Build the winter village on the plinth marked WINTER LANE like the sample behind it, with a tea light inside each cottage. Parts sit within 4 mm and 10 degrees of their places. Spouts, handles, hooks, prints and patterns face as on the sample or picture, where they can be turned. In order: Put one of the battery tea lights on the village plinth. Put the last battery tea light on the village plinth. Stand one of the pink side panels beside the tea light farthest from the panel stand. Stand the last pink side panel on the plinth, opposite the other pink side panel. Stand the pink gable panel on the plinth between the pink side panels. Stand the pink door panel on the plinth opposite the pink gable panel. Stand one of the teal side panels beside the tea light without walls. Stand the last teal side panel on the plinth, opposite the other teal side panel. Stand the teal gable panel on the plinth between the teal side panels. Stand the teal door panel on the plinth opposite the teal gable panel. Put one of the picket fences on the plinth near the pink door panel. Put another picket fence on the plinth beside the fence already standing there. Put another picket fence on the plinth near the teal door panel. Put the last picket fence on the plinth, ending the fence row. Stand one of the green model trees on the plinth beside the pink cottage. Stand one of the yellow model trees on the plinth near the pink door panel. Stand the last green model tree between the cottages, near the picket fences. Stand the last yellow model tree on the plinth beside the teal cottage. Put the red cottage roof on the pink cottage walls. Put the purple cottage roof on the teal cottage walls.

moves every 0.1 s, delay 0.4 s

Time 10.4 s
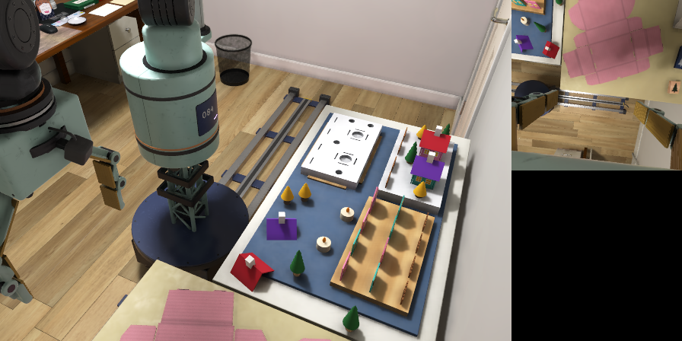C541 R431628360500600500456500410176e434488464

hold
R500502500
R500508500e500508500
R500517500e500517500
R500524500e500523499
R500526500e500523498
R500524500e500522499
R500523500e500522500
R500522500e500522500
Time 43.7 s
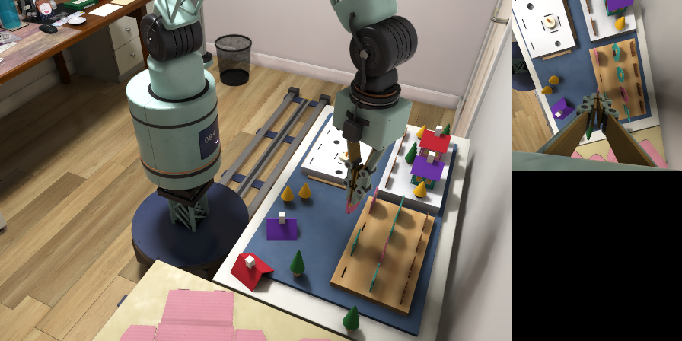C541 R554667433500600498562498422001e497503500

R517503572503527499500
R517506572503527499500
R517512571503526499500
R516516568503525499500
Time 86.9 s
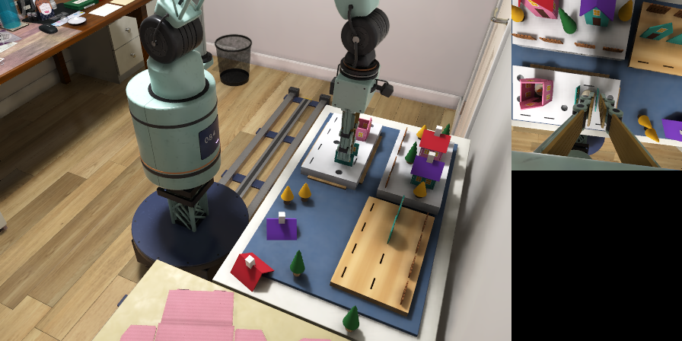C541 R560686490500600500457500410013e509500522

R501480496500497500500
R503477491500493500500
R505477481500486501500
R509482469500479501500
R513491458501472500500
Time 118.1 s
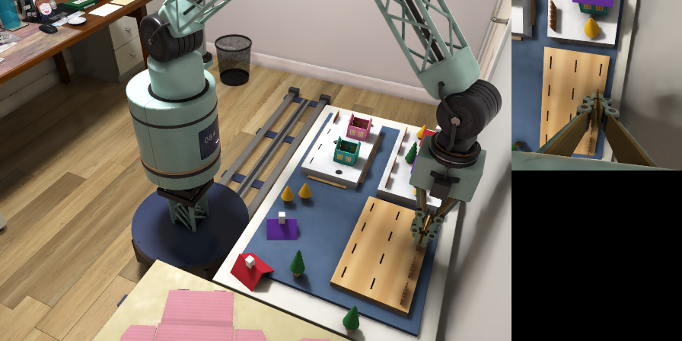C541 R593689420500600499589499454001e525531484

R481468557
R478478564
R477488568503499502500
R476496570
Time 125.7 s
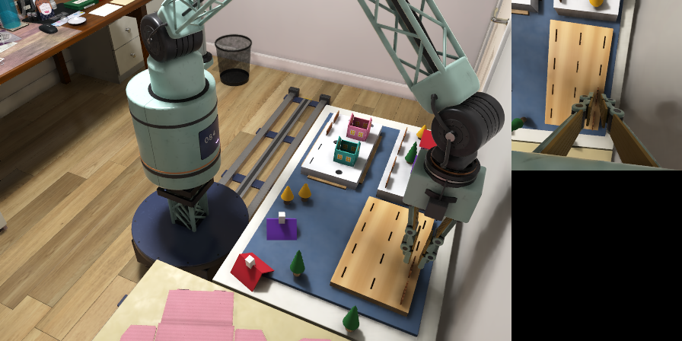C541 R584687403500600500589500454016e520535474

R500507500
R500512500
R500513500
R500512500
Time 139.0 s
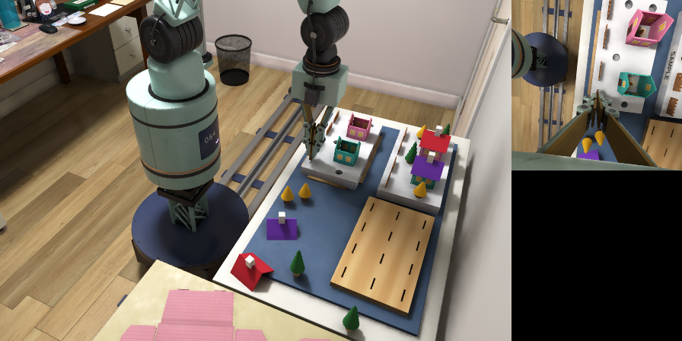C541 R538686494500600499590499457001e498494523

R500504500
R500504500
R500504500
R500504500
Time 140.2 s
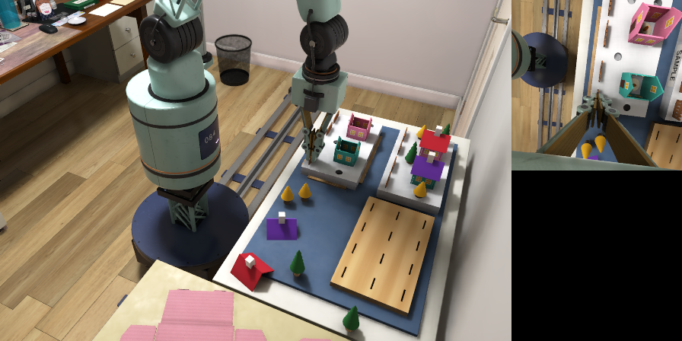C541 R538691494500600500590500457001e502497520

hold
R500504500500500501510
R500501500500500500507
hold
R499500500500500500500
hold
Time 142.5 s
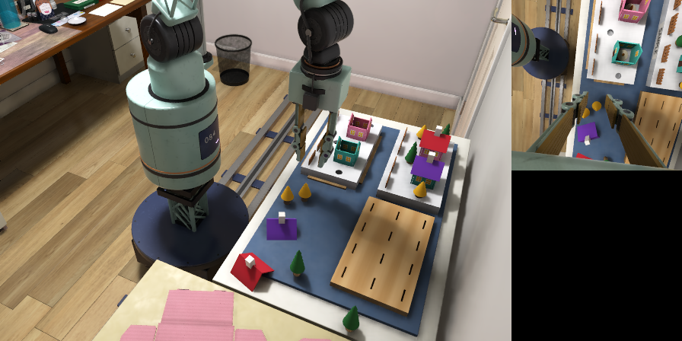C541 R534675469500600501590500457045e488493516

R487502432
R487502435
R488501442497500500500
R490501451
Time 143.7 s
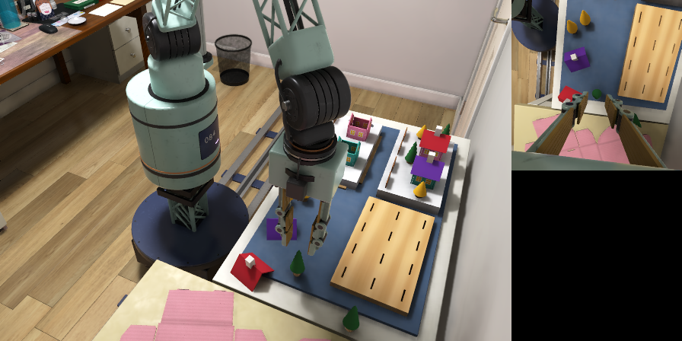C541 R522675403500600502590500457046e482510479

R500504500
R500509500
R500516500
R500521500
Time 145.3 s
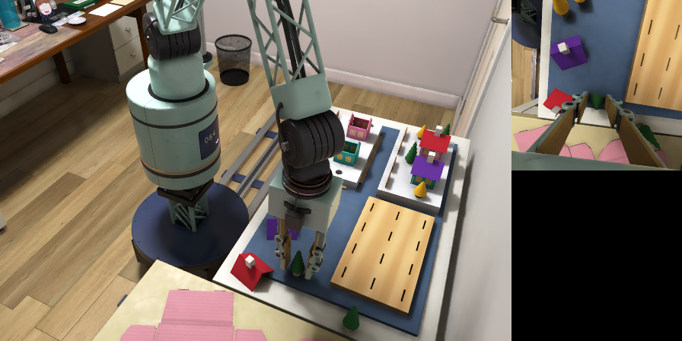C541 R522695403500600501590500457043e487519469

hold
hold
hold
R500494500
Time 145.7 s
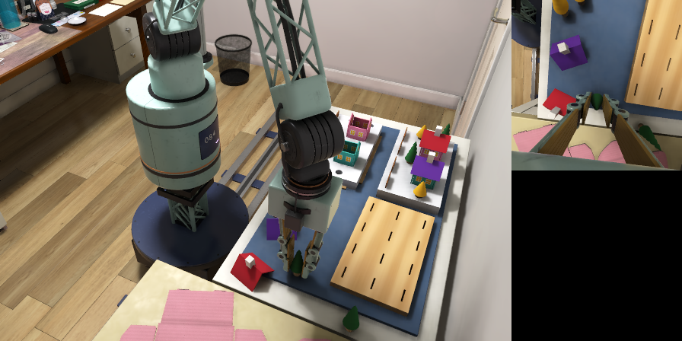C541 R522695403500600500590500457030e487519469

R501486502
R504474508
R508466516
R515459528
R520457539
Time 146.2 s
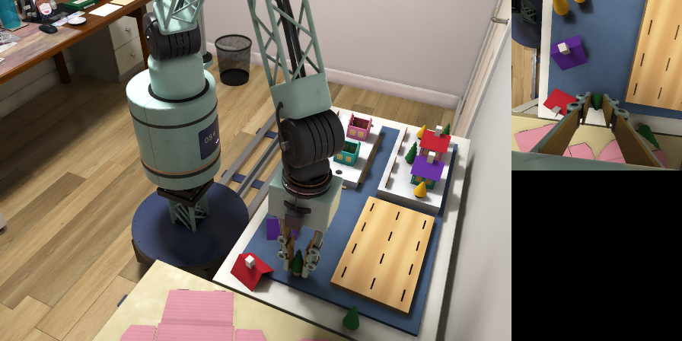C541 R522693403500600500590500457030e487519470

R526459550
R530463558
R533474562
R533483564
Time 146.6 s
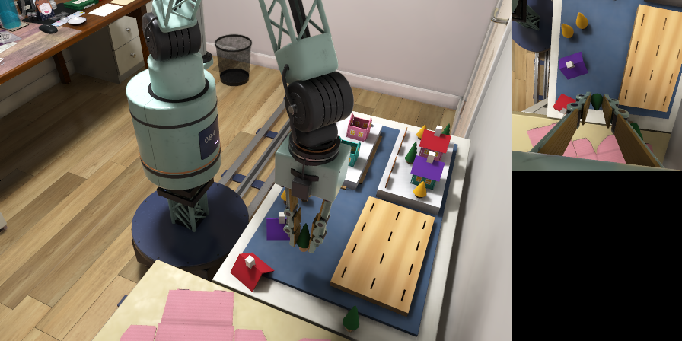C541 R526679411500600499590499457030e485510480

R534493565
R534498566
R534501566
R534500566
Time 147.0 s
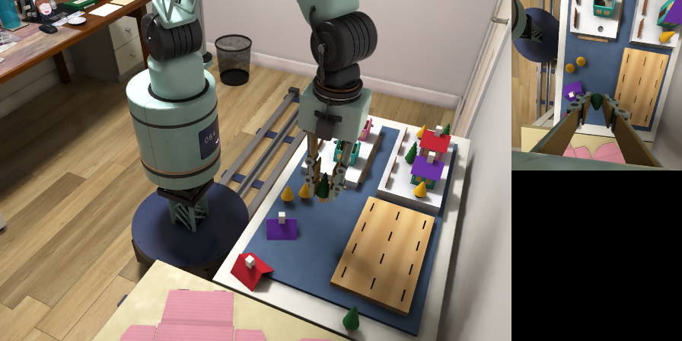C541 R538665435500600498590499457030e487498501

R534500565
R534501566
R534501566
R534501566
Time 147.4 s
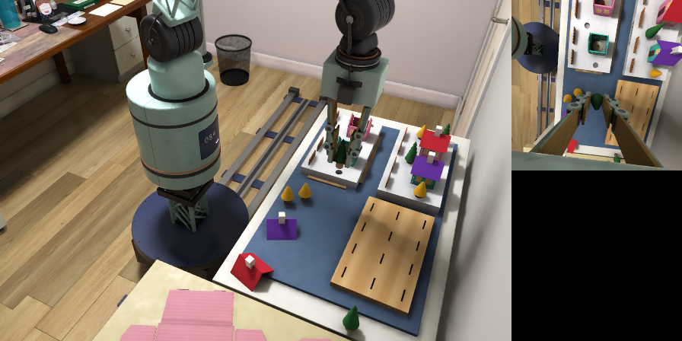C541 R551664462499600498590500457030e492494516

R534501566
R534501565
R534501563
R533503562
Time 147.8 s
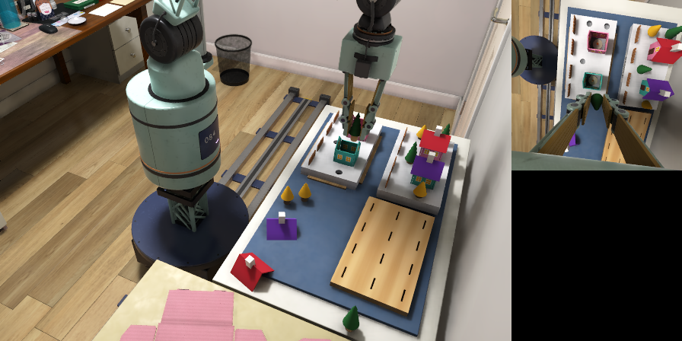C541 R565664489499600498590500457030e497492530

R529510555
R524519547
R518528534
R512534524
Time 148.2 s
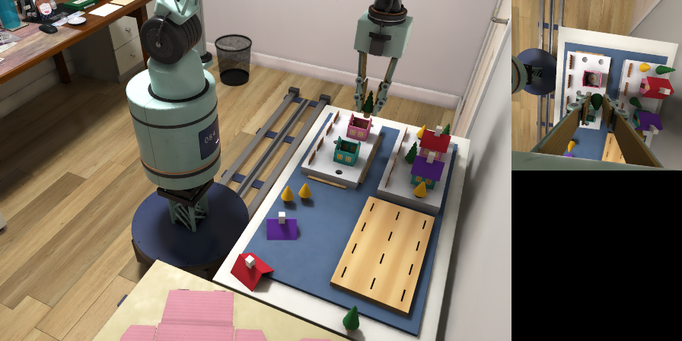C541 R580664519499600498590500457030e506492546

R507537512
R503535505
R501528501
R500519500
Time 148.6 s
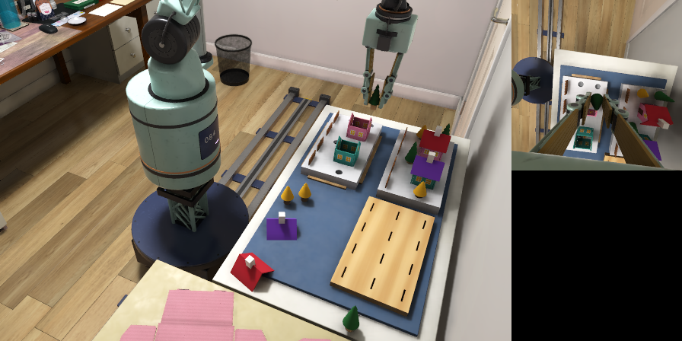C541 R587672534499600498590500457030e514495551

R500509500
hold
hold
hold
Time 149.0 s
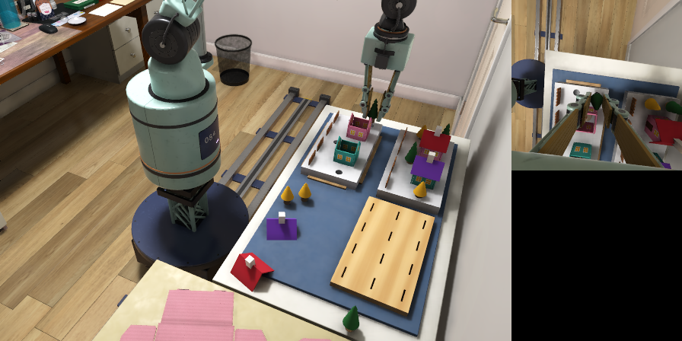C541 R588686536499600500590501457030e525503549

R500502500
R501503501
R501504501
R500503500
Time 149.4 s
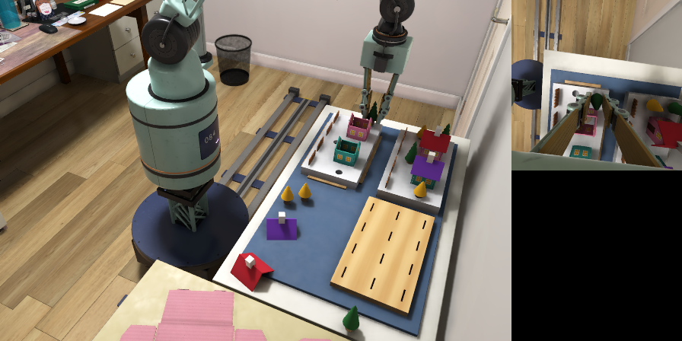C541 R588687536500600500590500457030e526503549

R500503500
R500504500
R500505500
R500506500
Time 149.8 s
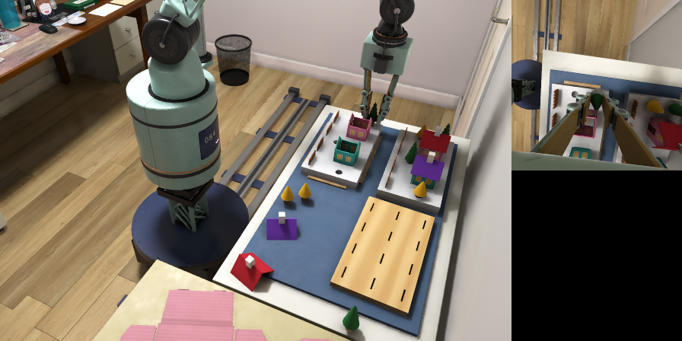C541 R588688536500600500590500457030e527504549

R500505500
R500505500
hold
hold
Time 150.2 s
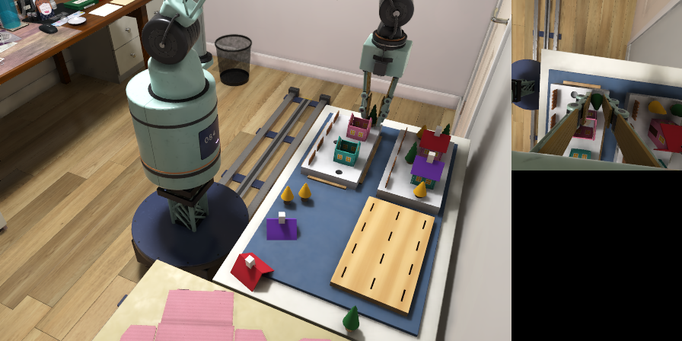C541 R588690536500600500590500457030e528505549

R500501500500500500511
hold
R500500500
hold
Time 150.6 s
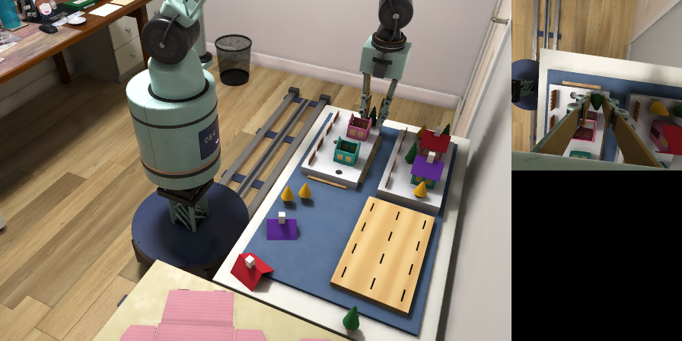C541 R588691536500600500590500457030e529505549

hold
hold
R500494500
R500486500500500500504
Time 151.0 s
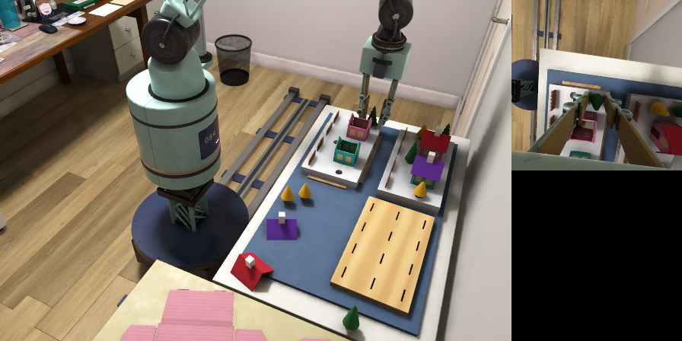C541 R588691536500600500590500457041e529505549

R499474499
R497467496
R491461489500502500500
R484459480500503501500
R475461468500504501500
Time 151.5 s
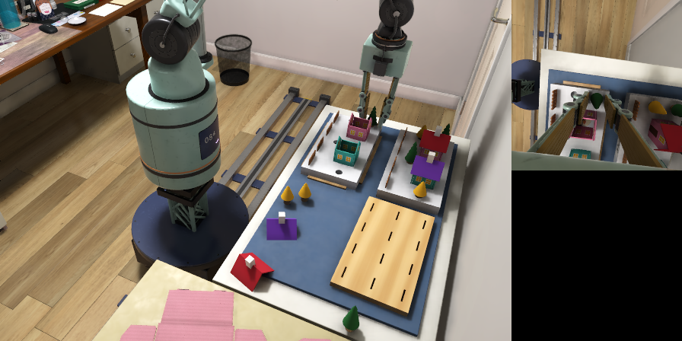C541 R588688536500600500590500457041e527504549

R468467459500505501500
R461478450500507501500
R457487446500508501500
R455497443499508501500
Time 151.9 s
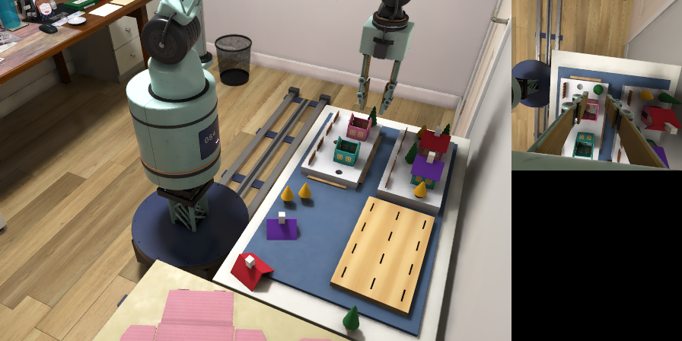C541 R585673532500600500589500455045e514496549

R454502442499508502500
R453509441498508502500
R453513440498508502500
R454518443497508502500
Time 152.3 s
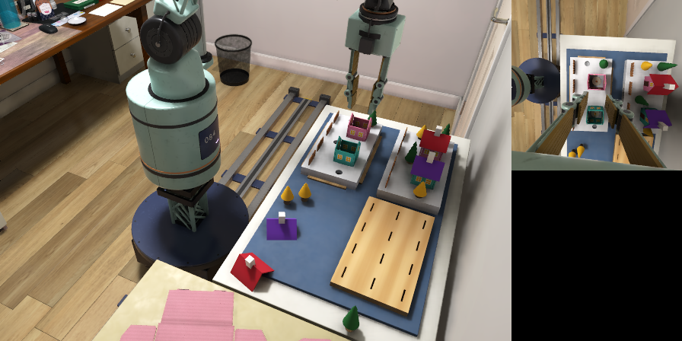C541 R570663513501600502585500447045e498489542

R456522445497508502500
R460524451497507502500
R466523457497506502500
R474521468497504503500
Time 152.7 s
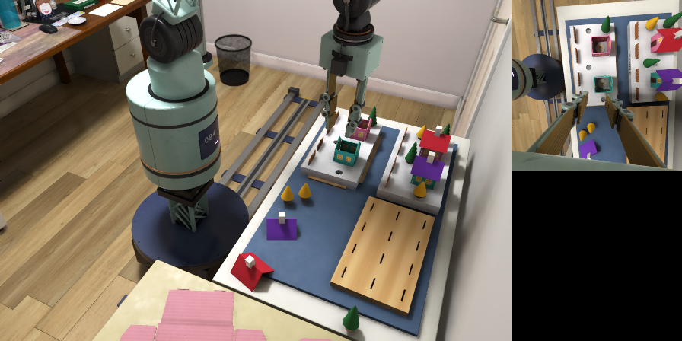C541 R552665488502600503579500438045e490489530

R481520477498503502500
R490515488498502502500
R495510494
R499505499
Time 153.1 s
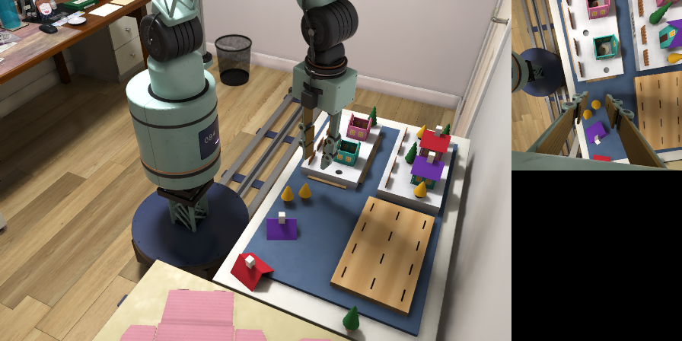C541 R536674468502600502572500431045e488493515

hold
hold
hold
R500504499
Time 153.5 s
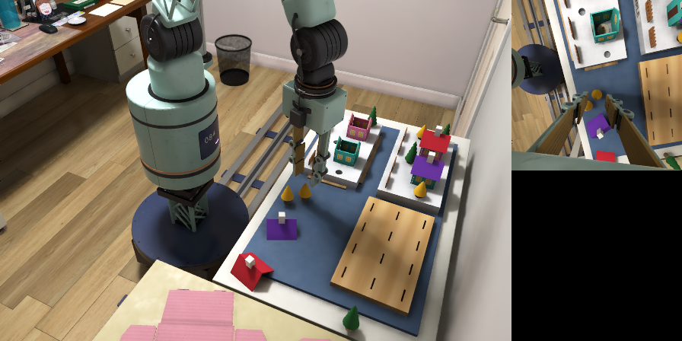C541 R531680462501600501570501429045e489496508

R500509500
R500516500
R500520500
R500523499
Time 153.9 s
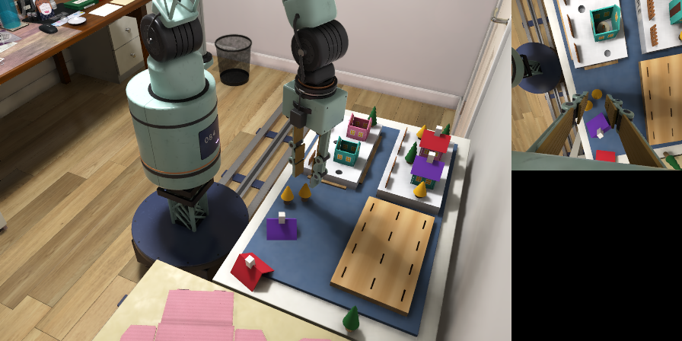C541 R531681462500600500570500429045e489496508

R500522499
R500518500
R500512500499500500483
R500506500
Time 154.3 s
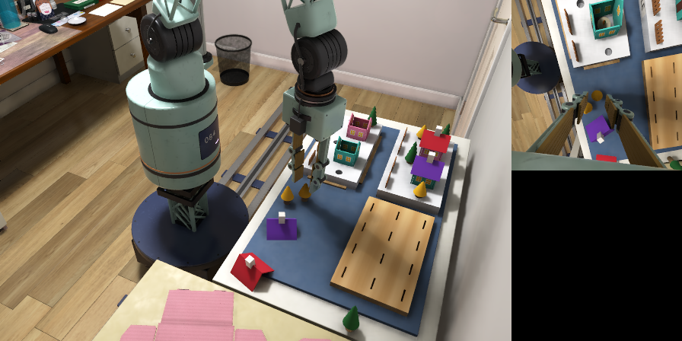C541 R531688461500600500570500429045e494500503

R500502500
R500501500
hold
hold
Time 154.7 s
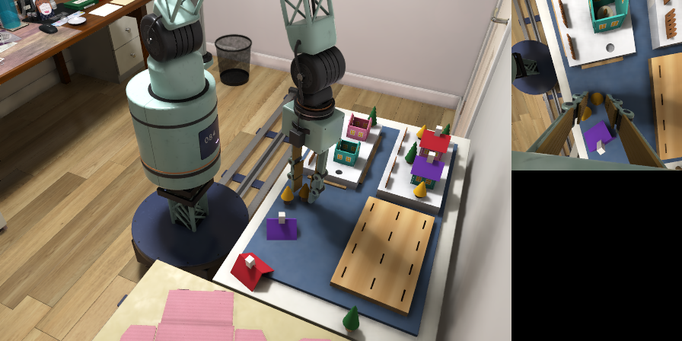C541 R530694461500600500570500429045e497503500

R500500500500500500497
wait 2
R500494501
R501486502500499500500
R504475507500497500500
R509467515500494500500
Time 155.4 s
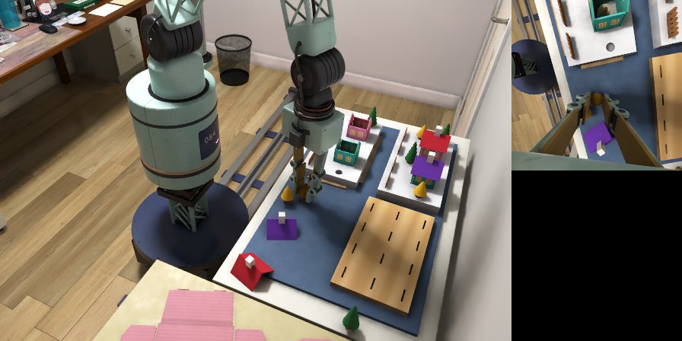C541 R531695461500600500570500429030e497504499

R515459527500488500500
R521456537501484500500
R527457547501479500500
R531460555501476500500
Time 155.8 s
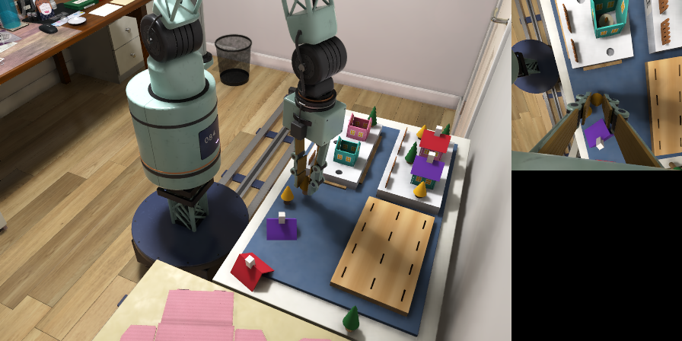C541 R532688463500600500572500431030e495500504

R534468562502474500500
R536477564502473500500
R536489563503472500500
R536496564503472500500
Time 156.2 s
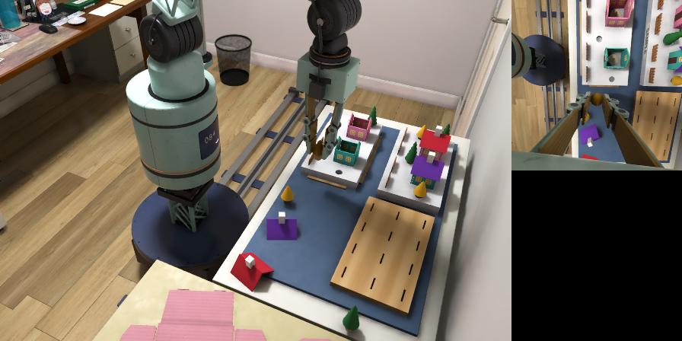C541 R542668483500600498589499455030e487489528

R536502563504472499500
R535506563504473499500
R532514558504475499500
R529524552503477499500
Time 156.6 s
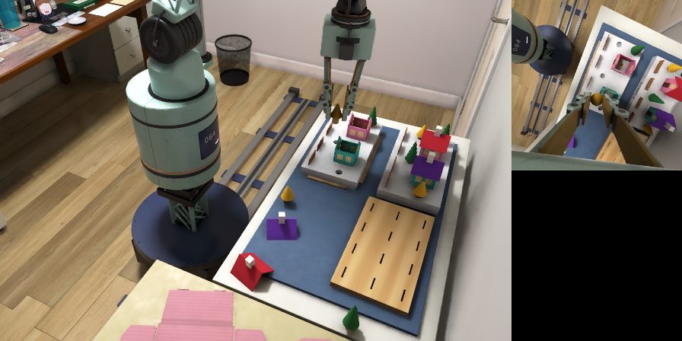C541 R555661506499600497599501487030e488486541

R523532542503482499500
R518537532503487498500
R511539519503492498500
R505536510503495499500
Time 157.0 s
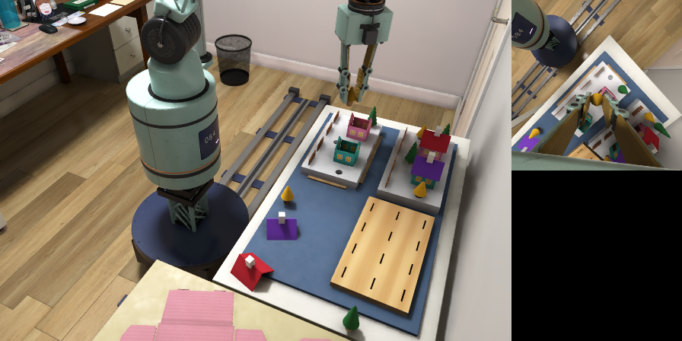C541 R569666533499600497596502528030e500489553

R501529504
R500520501
R499509500
hold
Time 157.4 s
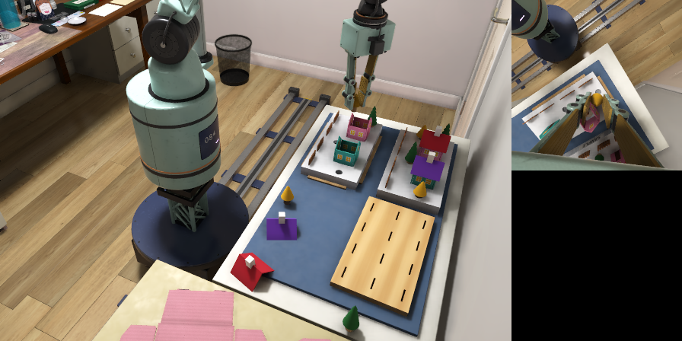C541 R575681542499600498591502541030e515496554

hold
R501502500
R501504501
R501504501
